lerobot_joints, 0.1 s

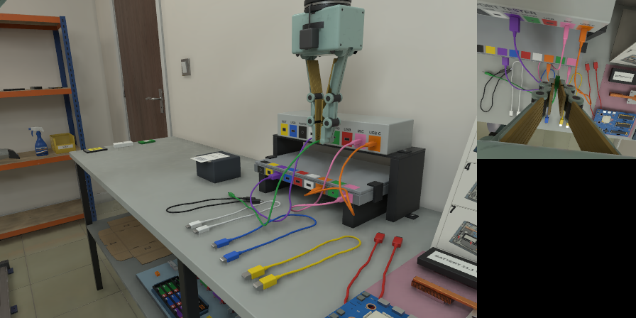R joints 30 42 72 0 67 -31, 820 -460 217, 0 1 -100, 0 -100 -1, 9. Torso joints 22. Camera 268 -917 343, 56 79 -25, 81 -59 -4
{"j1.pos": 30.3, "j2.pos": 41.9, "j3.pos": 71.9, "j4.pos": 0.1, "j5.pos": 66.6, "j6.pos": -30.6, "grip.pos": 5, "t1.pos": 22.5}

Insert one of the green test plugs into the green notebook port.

{"j1.pos": 30.0, "j2.pos": 41.8, "j3.pos": 76.2, "j4.pos": 0.1, "j5.pos": 62.2, "j6.pos": -30.3, "grip.pos": 0, "t1.pos": 22.4}
